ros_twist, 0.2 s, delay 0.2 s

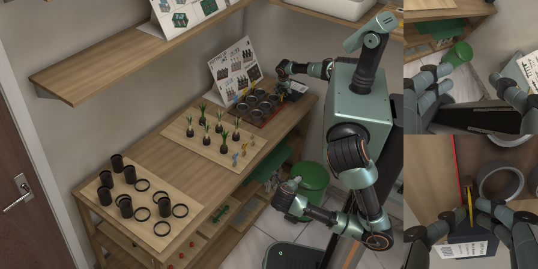R 295 -770 95, -7 -32 -94, 92 -39 6, 12, tips 0 -15 145, 12 14 147, -12 14 146. L 207 51 254, -8 -84 -53, -73 -31 60, 44, tips 0 31 145, 12 -30 147, -12 -30 147. Base. Camera 280 1110 1409, 19 -72 -67, -97 -26 0

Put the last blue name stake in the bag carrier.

right_twist: {linear: {x: -0.001, y: 0.000, z: 0.047}, angular: {x: 0.00, y: 0.00, z: 0.00}}
right_gripper: {position: 0.014}
right_thumb: {thumb_x: 0.000, thumb_y: 0.000, thumb_z: 0.000}
right_index: {index_x: 0.000, index_y: 0.000, index_z: 0.000}
right_middle: {middle_x: 0.000, middle_y: 0.000, middle_z: 0.000}
left_twist: {linear: {x: 0.000, y: 0.000, z: 0.000}, angular: {x: 0.00, y: 0.00, z: 0.00}}
left_gripper: {position: 0.045}
left_thumb: {thumb_x: 0.000, thumb_y: 0.000, thumb_z: 0.000}
left_index: {index_x: 0.000, index_y: 0.000, index_z: 0.000}
left_middle: {middle_x: 0.000, middle_y: 0.000, middle_z: 0.000}
cmd_vel: {linear: {x: 0.000, y: 0.000}, angular: {z: 0.00}}
